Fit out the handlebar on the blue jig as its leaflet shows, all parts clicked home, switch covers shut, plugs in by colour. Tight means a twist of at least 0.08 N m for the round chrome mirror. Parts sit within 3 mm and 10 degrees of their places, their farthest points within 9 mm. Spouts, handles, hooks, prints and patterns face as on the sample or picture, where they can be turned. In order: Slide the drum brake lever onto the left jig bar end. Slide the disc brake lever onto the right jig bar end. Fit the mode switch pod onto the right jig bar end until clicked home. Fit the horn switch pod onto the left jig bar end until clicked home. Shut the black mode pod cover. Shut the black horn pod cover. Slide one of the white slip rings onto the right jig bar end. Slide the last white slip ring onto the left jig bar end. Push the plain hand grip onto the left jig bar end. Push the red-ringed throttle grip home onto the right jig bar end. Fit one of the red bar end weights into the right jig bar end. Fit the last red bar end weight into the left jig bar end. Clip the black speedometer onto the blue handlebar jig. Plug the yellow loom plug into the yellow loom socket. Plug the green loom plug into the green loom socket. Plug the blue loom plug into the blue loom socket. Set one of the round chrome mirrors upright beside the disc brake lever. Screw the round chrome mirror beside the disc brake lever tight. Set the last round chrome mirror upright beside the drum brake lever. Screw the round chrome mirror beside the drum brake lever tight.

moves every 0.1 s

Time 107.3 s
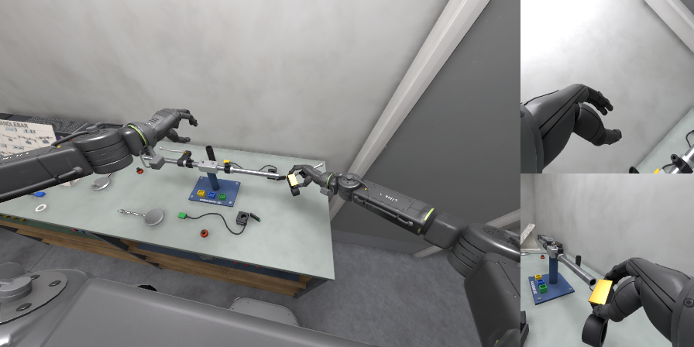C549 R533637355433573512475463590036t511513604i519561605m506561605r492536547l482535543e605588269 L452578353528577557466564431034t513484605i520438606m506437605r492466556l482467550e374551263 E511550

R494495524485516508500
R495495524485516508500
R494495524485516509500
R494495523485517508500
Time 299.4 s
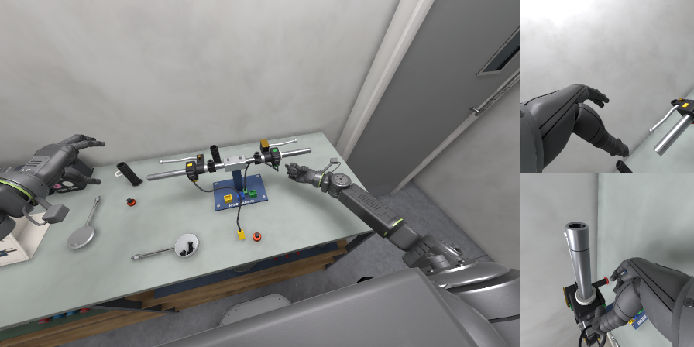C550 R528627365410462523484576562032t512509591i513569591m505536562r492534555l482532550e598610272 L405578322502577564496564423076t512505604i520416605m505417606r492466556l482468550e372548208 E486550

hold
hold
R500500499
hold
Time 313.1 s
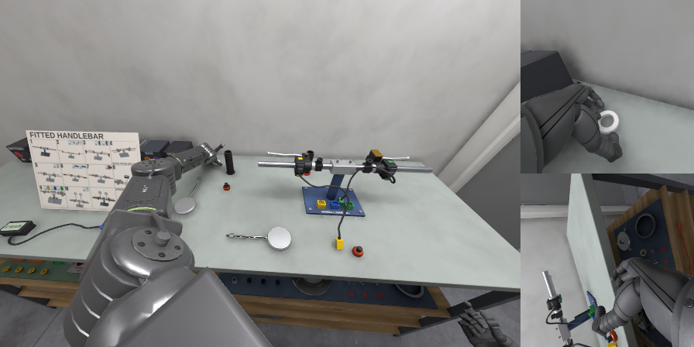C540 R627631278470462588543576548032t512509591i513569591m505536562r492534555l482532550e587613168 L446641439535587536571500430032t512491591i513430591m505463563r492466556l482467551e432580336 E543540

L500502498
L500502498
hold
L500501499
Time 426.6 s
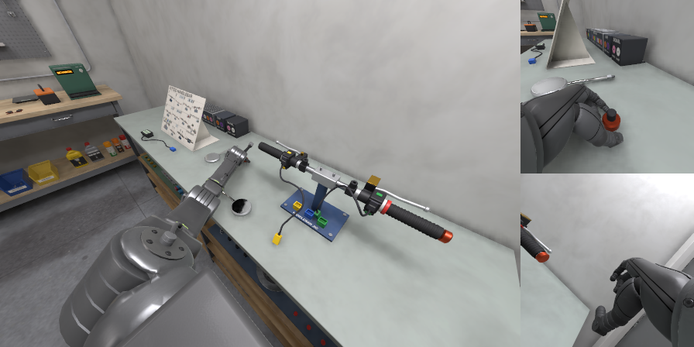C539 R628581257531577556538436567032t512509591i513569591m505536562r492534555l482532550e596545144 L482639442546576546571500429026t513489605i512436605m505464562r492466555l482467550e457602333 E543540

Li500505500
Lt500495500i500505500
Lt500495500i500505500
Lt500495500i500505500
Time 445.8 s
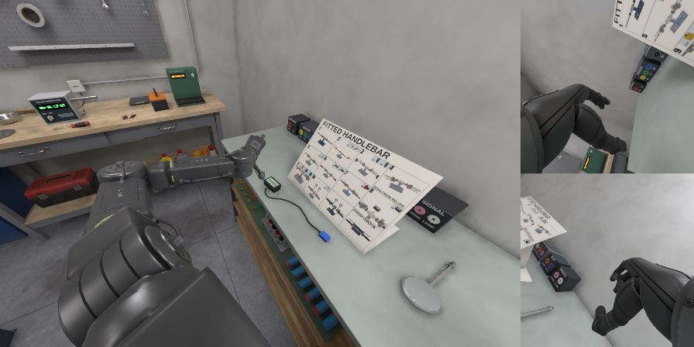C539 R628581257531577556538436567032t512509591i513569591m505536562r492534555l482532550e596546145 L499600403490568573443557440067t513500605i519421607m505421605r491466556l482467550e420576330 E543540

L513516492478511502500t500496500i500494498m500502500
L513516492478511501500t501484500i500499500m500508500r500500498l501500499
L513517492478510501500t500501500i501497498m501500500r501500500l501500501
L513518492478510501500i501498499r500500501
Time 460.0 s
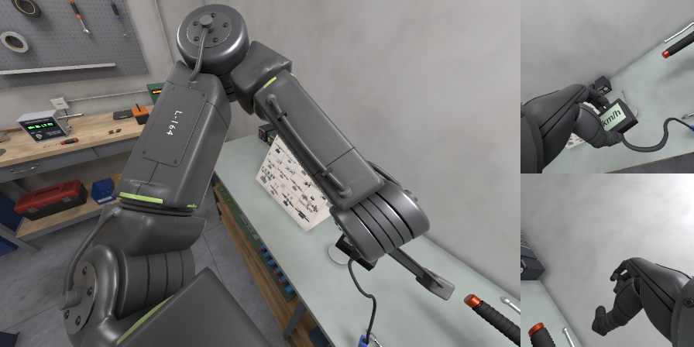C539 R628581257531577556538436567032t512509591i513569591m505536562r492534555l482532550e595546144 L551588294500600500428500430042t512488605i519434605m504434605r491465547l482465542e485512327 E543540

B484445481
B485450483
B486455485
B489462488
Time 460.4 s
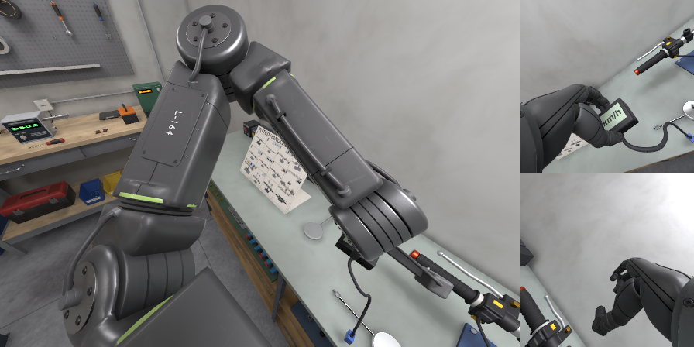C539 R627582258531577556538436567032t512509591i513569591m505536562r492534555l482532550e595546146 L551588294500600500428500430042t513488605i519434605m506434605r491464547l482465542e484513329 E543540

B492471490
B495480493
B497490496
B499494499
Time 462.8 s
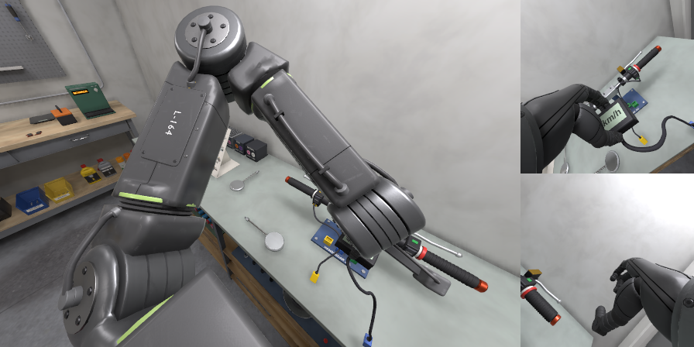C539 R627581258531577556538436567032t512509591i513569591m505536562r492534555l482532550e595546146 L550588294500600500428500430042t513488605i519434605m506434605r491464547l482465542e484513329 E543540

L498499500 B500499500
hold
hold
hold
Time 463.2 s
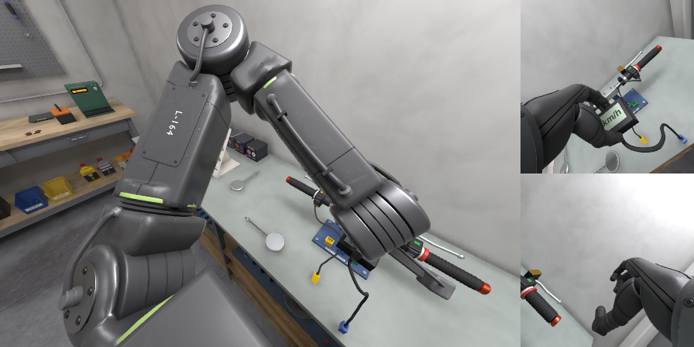C539 R628581257531577556538436567032t512509591i513569591m505536562r492534555l482532550e595546145 L551588294500600500428500430042t513488605i519434605m506434605r491464547l482465542e485513328 E543540

hold
hold
hold
hold
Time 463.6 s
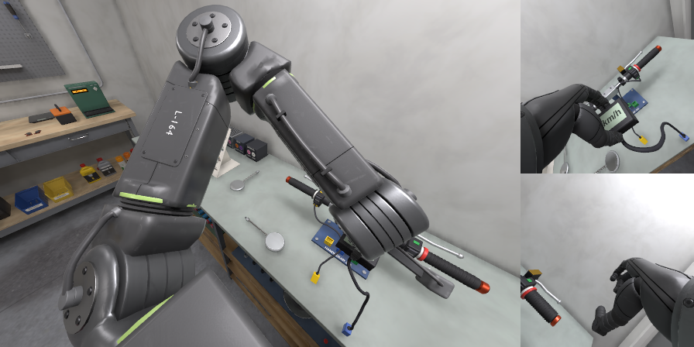C539 R628581257531577556538436567032t512509591i513569591m505536562r492534555l482532550e596546145 L551588294501600499428500430042t513488605i519434605m506434605r491464547l482465542e485513327 E543540

hold
hold
hold
hold
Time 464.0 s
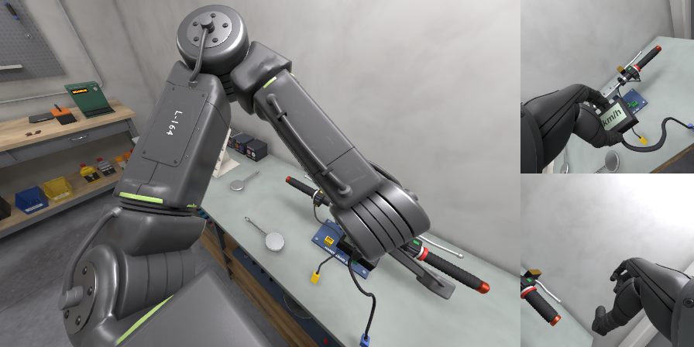C539 R628581257531577556538436567032t512509591i513569591m505536562r492534555l482532550e595546145 L551588294500600500428500430042t513488605i519434605m506434605r491464547l482465542e485513328 E543540

hold
hold
hold
hold
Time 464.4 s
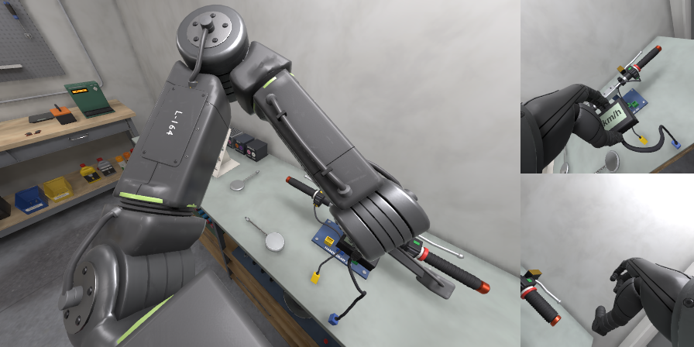C539 R628581257531577556538436567032t512509591i513569591m505536562r492534555l482532550e595546145 L551588294501600500428500430042t513488605i519434605m506434605r491464547l482465542e485513328 E543540

hold
hold
hold
hold
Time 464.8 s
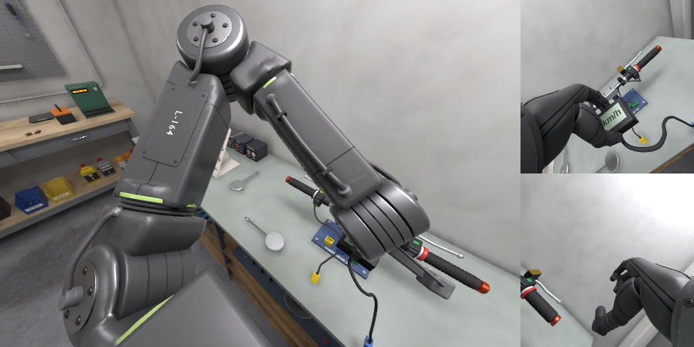C539 R628581257531577556538436567032t512509591i513569591m505536562r492534555l482532550e595546145 L551588294501600500428500430042t513488605i519434605m506434605r491464547l482465542e485513328 E543540

hold
hold
hold
hold
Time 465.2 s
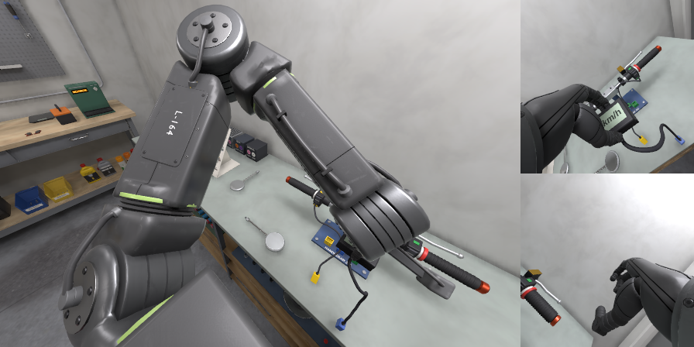C539 R628581257531577556538436567032t512509591i513569591m505536562r492534555l482532550e595546145 L551588294501600500428500430042t513488605i519434605m506434605r491464547l482465542e485513328 E543540

hold
hold
hold
hold
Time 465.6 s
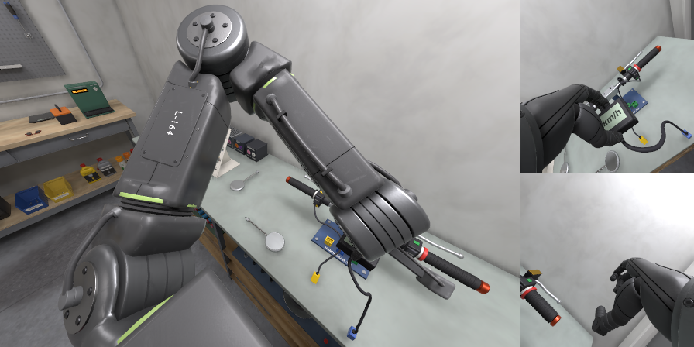C539 R628581257531577556538436567032t512509591i513569591m505536562r492534555l482532550e595546145 L551588294501600500428500430042t513488605i519434605m506434605r491464547l482465542e485513328 E543540

hold
hold
hold
hold
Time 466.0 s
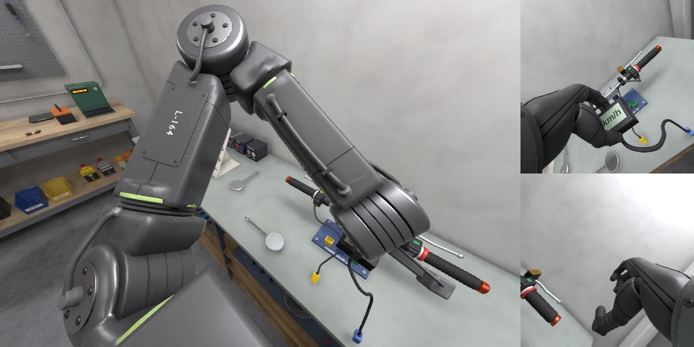C539 R628581257531577556538436567032t512509591i513569591m505536562r492534555l482532550e595546145 L551588294501600500428500430042t513488605i519434605m506434605r491464547l482465542e485513328 E543540

hold
hold
hold
hold
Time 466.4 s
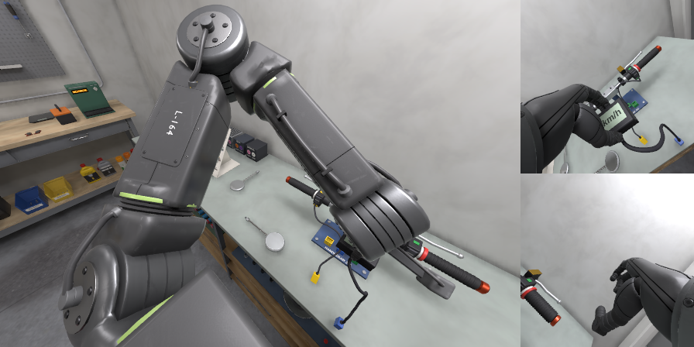C539 R628581257531577556538436567032t512509591i513569591m505536562r492534555l482532550e595546145 L551588294501600500428500430042t513488605i519434605m506434605r491464547l482465542e485513328 E543540

hold
Lt503461486i499520495m498520493
hold
hold
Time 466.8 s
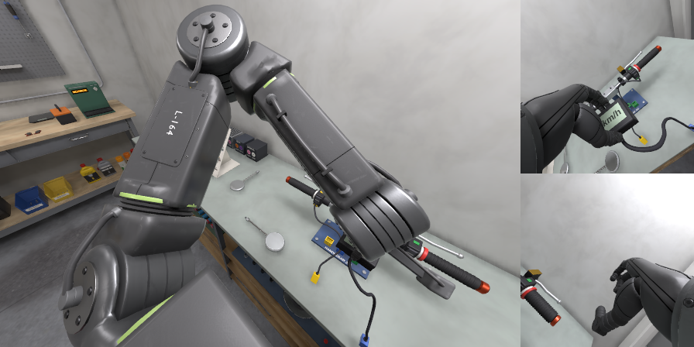C539 R628581257531577556538436567032t512509591i513569591m505536562r492534555l482532550e595546145 L551588294501600500428500430042t513488605i519434605m505434605r491464547l482465542e485513328 E543540

hold
hold
hold
hold
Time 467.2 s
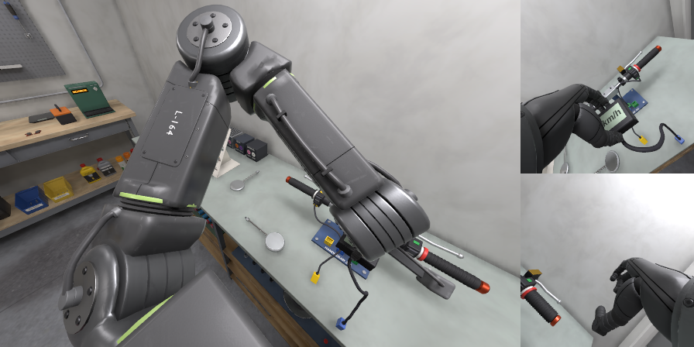C539 R628581257531577556538436567032t512509591i513569591m505536562r492534555l482532550e595546145 L551588294501600500428500430042t513488605i519434605m505434605r491464547l482465542e485513328 E543540

hold
hold
hold
L506509510e504502500
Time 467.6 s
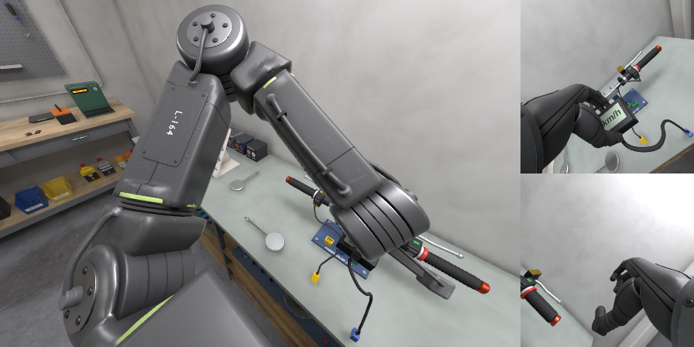C539 R628581257531577556538436567032t512509591i513569591m505536562r492534555l482532550e595546145 L551588294501600500428500430042t513488605i519434605m505434605r491464547l482465542e485513328 E543540

L513518519e507508504
L519526528e511516508
L522529531e512521511
L523530533500499499500e513524511
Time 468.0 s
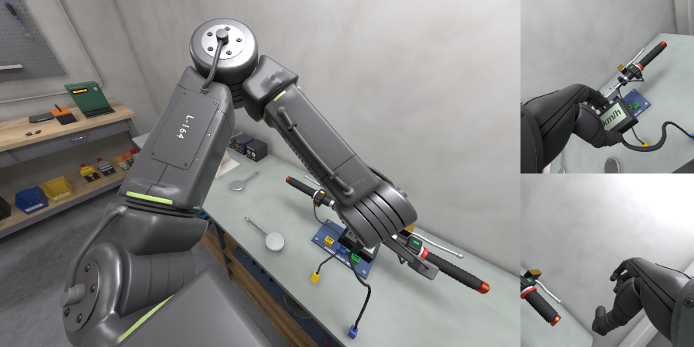C539 R628581257531577556538436567032t512509591i513569591m505536562r492534555l482532550e595546145 L557595301500600499428500430042t513488605i519434605m505434605r491464547l482465542e488517330 E543540

L523530533e512525511
L523528534e512524509
L524525535
L525521537
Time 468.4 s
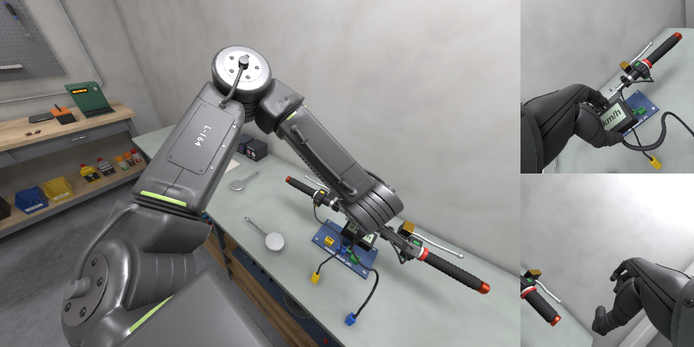C539 R628581257531577556538436567032t512509591i513569591m505536562r492534555l482532550e595546145 L566605312501600499429500430042t513488605i519434605m505434605r491464547l482465542e492524333 E543540

L526517539
L527514540e511517503
L528512541
L528511540
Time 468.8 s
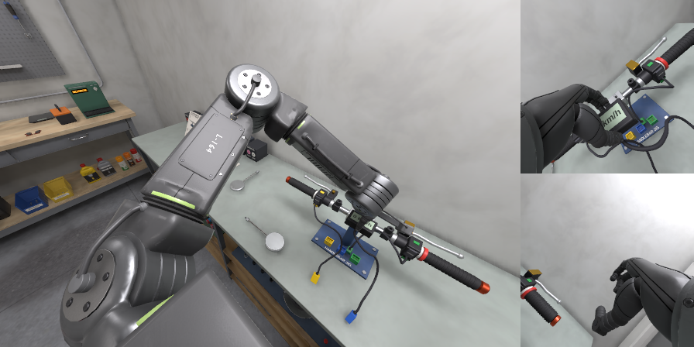C539 R628581257531577556538436567032t512509591i513569591m505536562r492534555l482532550e595546145 L575610325500600499429499430042t513488605i519434605m505434605r491464547l482465542e495530334 E543540

L527511539
L524511535
L521512530
L519511525
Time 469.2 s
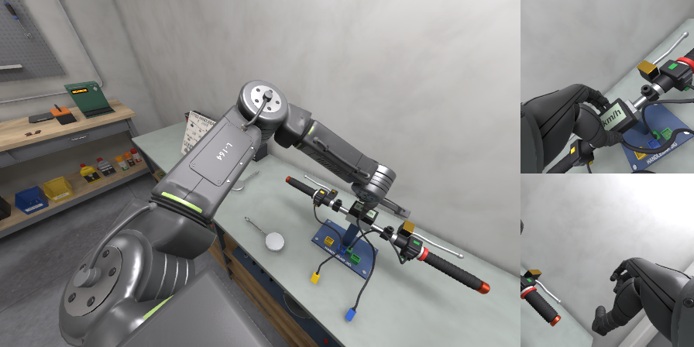C539 R628581257531577556538436567032t512509591i513569591m505536562r492534555l482532550e595545144 L584615336500600499429499430042t513488605i519434605m505434605r491464547l482465542e500537334 E543540

L516510520
L510507513t502461486
hold
L500500502
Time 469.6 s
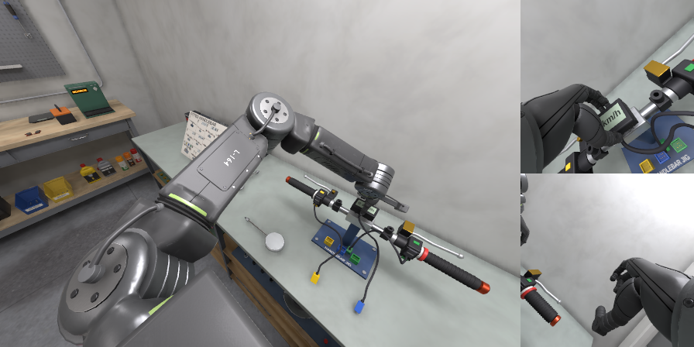C539 R628581257531577556538436567032t512509591i513569591m505536562r492534555l482532550e595545144 L589618341501600499429500430042t512488605i519434605m505434605r491464547l482465542e503541334 E543540

hold
hold
hold
L499500500
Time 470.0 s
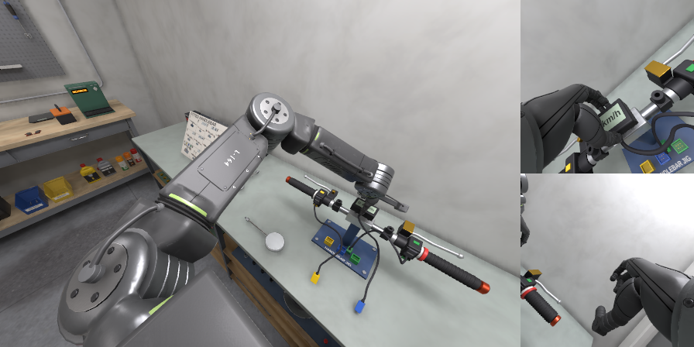C539 R628581257531577556538436567032t512509591i513569591m505536562r492534555l482532550e595545145 L589618342501600499429500430042t511488604i519434605m505434605r491464547l482465542e503541334 E543540

L500502499500498499500
L501503498499496499500
L501505497
L500505498
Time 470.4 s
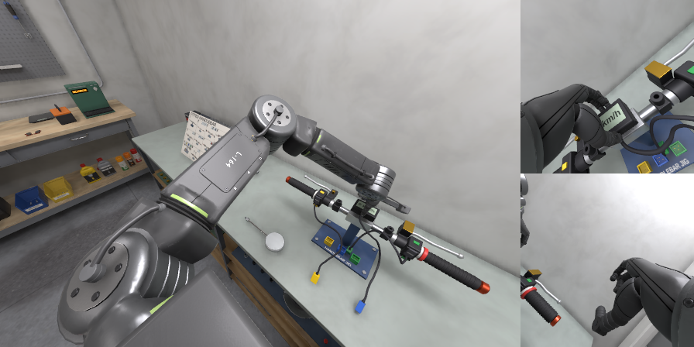C539 R628581257531577556538436567032t512509591i513569591m505536562r492534555l482532550e595545144 L590619341502600498431500427042t511488604i519434605m505434605r491464547l482465542e504542334 E543540

L499506499
L498506500
L498507500e501510502
hold
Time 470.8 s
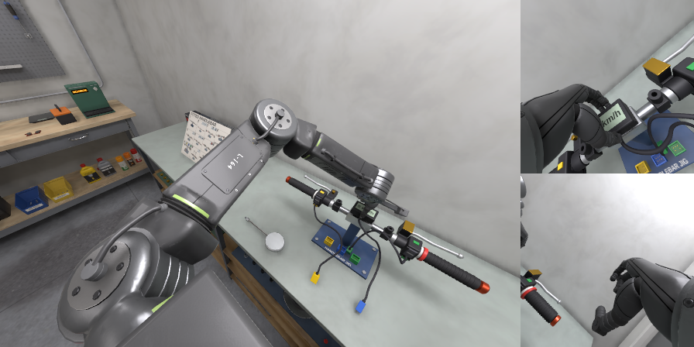C539 R628581257531577556538436567032t512509591i513569591m505536562r492534555l482532550e595546145 L590622341502600498431500427042t511488604i519434605m505434605r491464547l482465542e504544334 E543540

hold
hold
Lt505461486m500519494
hold
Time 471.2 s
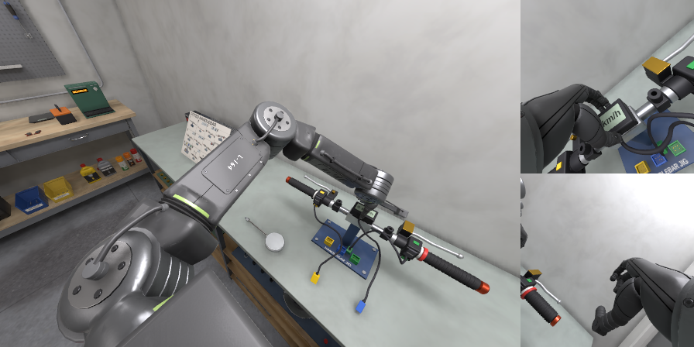C539 R628582257531577556538436567032t512509591i513569591m505536562r492534555l482532550e595546145 L590622341502600498431500427042t511489604i519434605m505434605r491464547l482465542e504545334 E543540

hold
hold
L498500500t505457483i499522495m500521493
L498501500t506455481i498523494m499523492
L498503500t506454480
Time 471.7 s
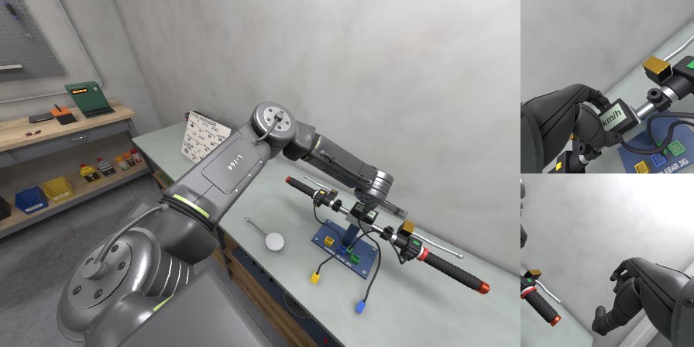C539 R628582257531577556538436567032t512509591i513569591m505536562r492534555l482532550e595546145 L590622341502600498431500427041t512488604i520434605m506434605r491464547l482465542e504546334 E543540

L499505500i498524493
L499506500
L499507500
L499509500
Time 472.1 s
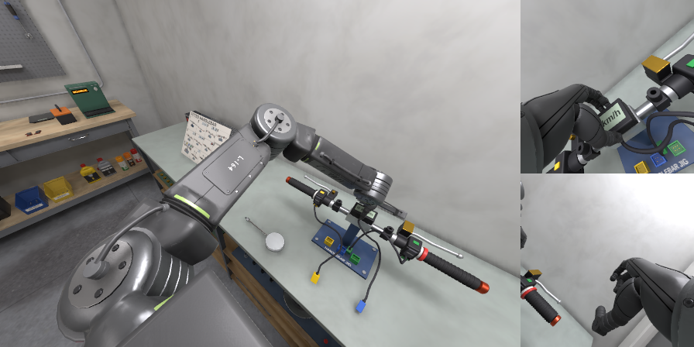C539 R628581257531577556538436567032t512509591i513569591m505536562r492534555l482532550e596546145 L590623341502600499432500427041t512488604i520434605m504434605r491464547l482465542e505546335 E543540

L499511500
L499512500
L499514500
L499500501500500500500
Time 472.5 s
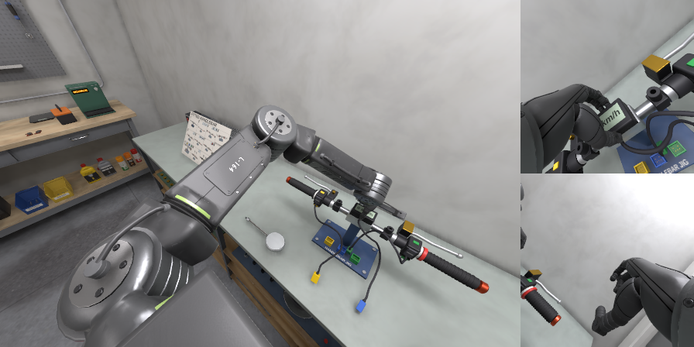C539 R628582258532577556538436567032t512509591i513569591m505536562r492534555l482532550e596546146 L591624342502600499432501427041t512489604i520435605m504435605r491464547l482465542e506547335 E543540

hold
hold
hold
hold
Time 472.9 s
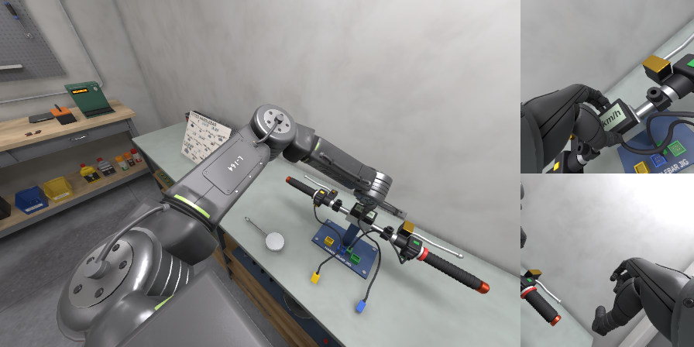C539 R628582257531577556538436567032t512509591i513569591m505536562r492534555l482532550e596546145 L590623342502600498432500427041t512489604i520435605m504435605r491464547l482465542e505547335 E543540

hold
L499499500
hold
hold
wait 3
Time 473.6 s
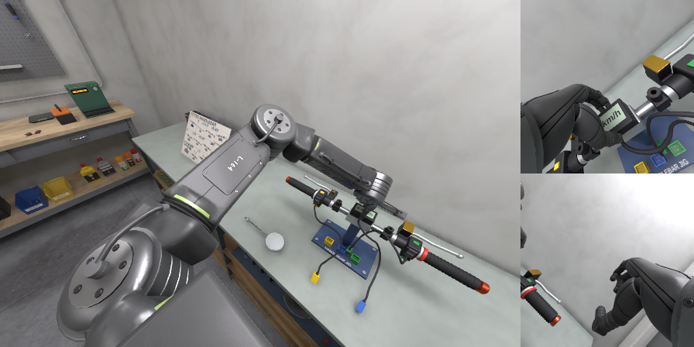C539 R628581257531577556538436567032t512509591i513569591m505536562r492534555l482532550e595546145 L590623341502600499432500427042t512489604i519435605m504435605r491464547l482465542e504547334 E543540

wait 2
Lt504460487i498519496m500519494
Lt501484498i499507499m500507498
Lt500501500i500499500m500499500
Lt500501500
Lt500501500i501498500m500498500
Lt500501500i500498500m500498500
Lt501504499i500495500m500495500r500500501l500500501
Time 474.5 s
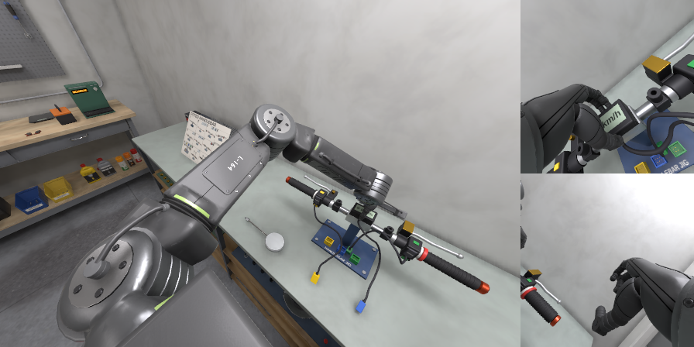C539 R628582257531577556538436567032t512509591i513569591m505536562r492534555l482532550e595546145 L590623341502600499432501427048t511493604i520433605m504432605r491464547l482465542e504547334 E543540

Lt501509499i500490500m500490500r500501504l500501503
Lt501508500i500489500m501489500r500501503
Lt500504501i500494500m501494500r500501505l500501503
Li500499500r500500503
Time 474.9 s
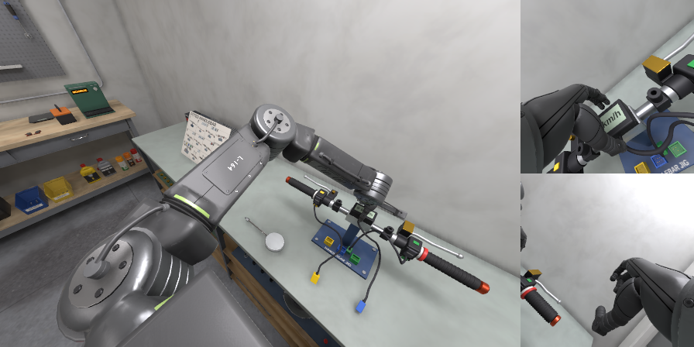C539 R628582257531577556538436567032t512509591i513569591m505536562r492534555l482532550e595546145 L590623341502600499432501427067t512501604i520422605m505422605r491465551l481466546e504547334 E543540

Lt500498500m500501500r500499503l501502503
Lr500500502l501501503
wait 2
Lr500501501l500500501
hold
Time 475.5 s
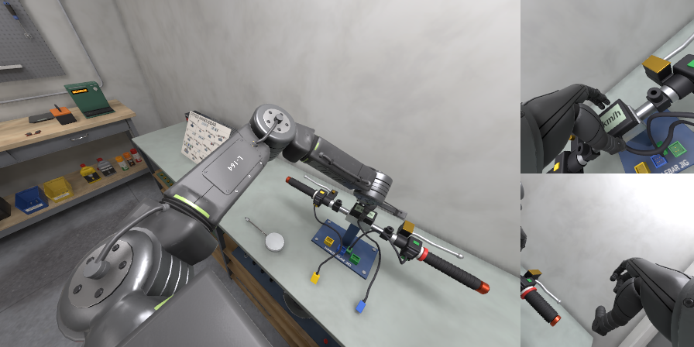C539 R628582257531577556538436567032t512509591i513569591m505536562r492534555l482532550e595546145 L590623341502600499432501427064t512499604i520422605m505422605r492466555l482467550e504547334 E543540

hold
L498498500
L497488500
L497475500
L497467500
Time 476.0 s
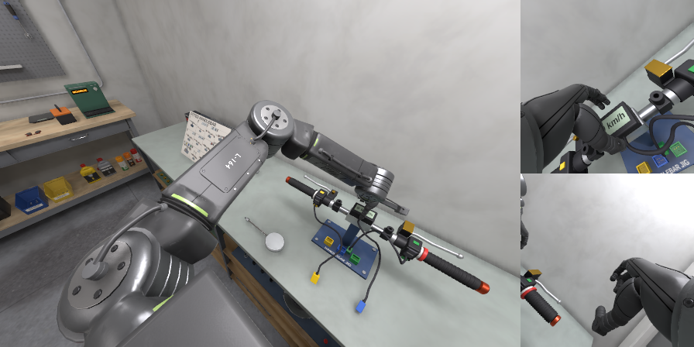C539 R628582257531577556538436567032t512509591i513569591m505536562r492534555l482532550e595546144 L590619341502600499432501427064t512499604i520422605m505422605r492466555l482467550e503545335 E543540

L498467499
L498477499
L498487500
hold
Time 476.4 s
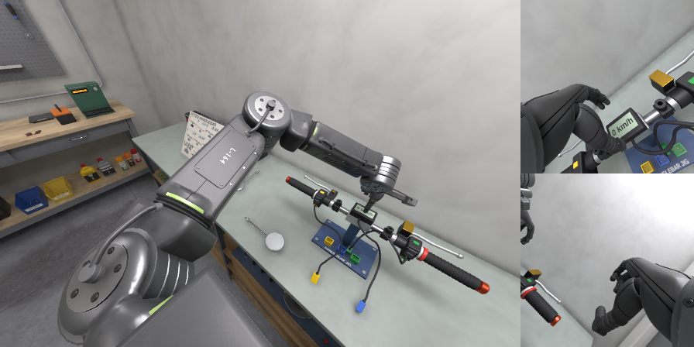C539 R628582257531577556538436567032t512509591i513569591m505536562r492534555l482532550e595546145 L590611341502600499432501427064t512499604i520422605m505422605r492466555l482467550e501541335 E543540

hold
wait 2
Li500499500
Lt500503500i498497500m499509499
Lt500507500i496493500m499527487
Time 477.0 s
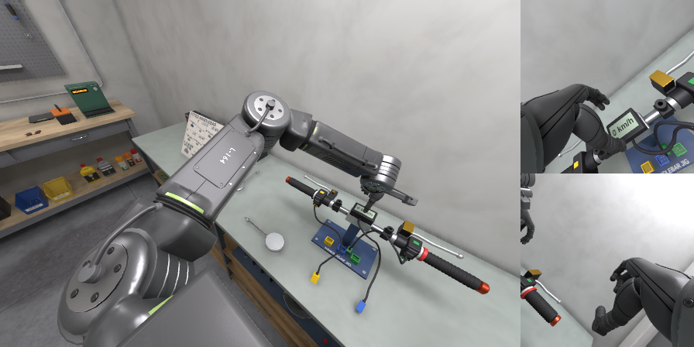C539 R628582257531577556538436567032t512509591i513569591m505536562r492534555l482532550e595546145 L589611341502600499432501427064t512500604i519420605m505428605r492466555l482467550e501541335 E543540

Lt500510500i494491499m500538468
Lt501509499i495492498m501529463
hold
hold
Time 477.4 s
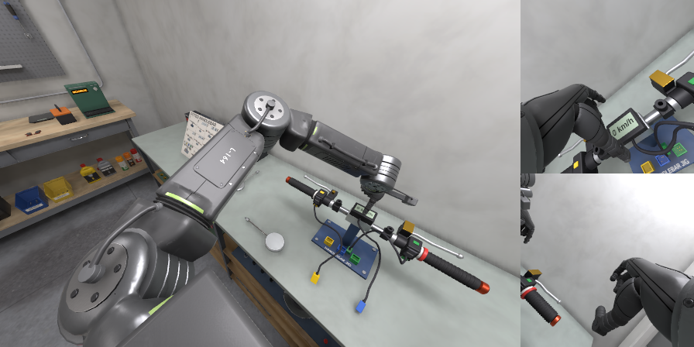C539 R628582257531577556538436567032t512509591i513569591m505536562r492534555l482532550e595546145 L589611341502600499432501427061t513511603i513411604m505463567r492466555l482467550e501541335 E543540

Lm500501495
Lm500500496
R496503499 L497499499500501500500t500497501i500509502
R490515498 L492498494502506500500t500491502i500515502m500500499e495494501
